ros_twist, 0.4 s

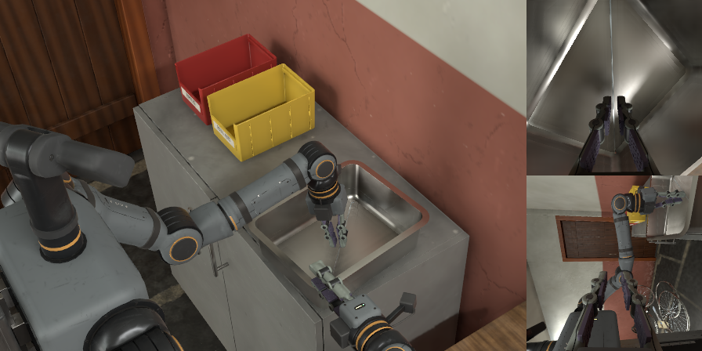R 418 -125 310, 5 99 -9, -1 -9 -100, 24. L 632 136 41, 12 -13 -98, 68 -72 17, 10. Camera -61 -872 1382, 34 65 -68, 85 -52 -8

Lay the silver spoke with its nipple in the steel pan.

right_twist: {linear: {x: 0.000, y: 0.000, z: 0.000}, angular: {x: 0.00, y: 0.00, z: 0.00}}
right_gripper: {position: 0.024}
left_twist: {linear: {x: 0.001, y: 0.000, z: 0.179}, angular: {x: -0.07, y: -0.06, z: -0.01}}
left_gripper: {position: 0.030}
